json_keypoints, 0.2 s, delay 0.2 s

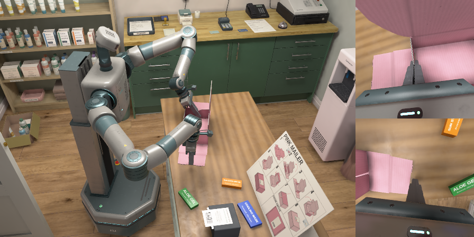R 543 -302 44, 0 0 -100, 0 -100 0, 0. L 551 108 24, 53 0 -85, 0 -100 0, 2. Base. Camera 622 -1347 1192, -11 77 -63, 99 13 -1
{"right": {"points": [543.6, -301.7, 163.8, 543.2, -292.0, 43.7, 543.2, -312.0, 43.8]}, "left": {"points": [487.6, 108.5, 126.0, 551.1, 97.3, 24.2, 551.2, 119.5, 24.2]}, "base": [0.0, 0.0, 0.000]}

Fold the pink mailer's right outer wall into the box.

{"right": {"points": [541.7, -300.1, 130.3, 542.2, -290.0, 10.4, 542.0, -310.0, 10.3]}, "left": {"points": [488.4, 108.9, 122.4, 551.6, 99.0, 20.4, 551.7, 119.0, 20.5]}}
